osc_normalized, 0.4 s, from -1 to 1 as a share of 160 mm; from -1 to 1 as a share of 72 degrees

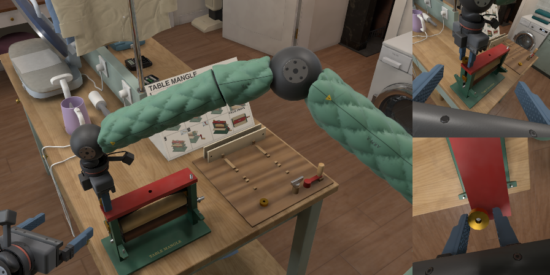R 774 338 228, 0 0 -100, -100 7 0, 36. L 627 472 366, 54 -76 -37, -82 -58 0, 110. Base. Camera 1 536 1032, 65 -45 -62, -58 -81 -1

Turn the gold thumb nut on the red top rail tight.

[0.015, -0.006, -0.002, 0.000, 0.002, 0.655, 0.35, 0.010, -0.005, -0.004, 0.000, 0.000, 0.000, -1.00, 0.000, 0.000, 0.000]
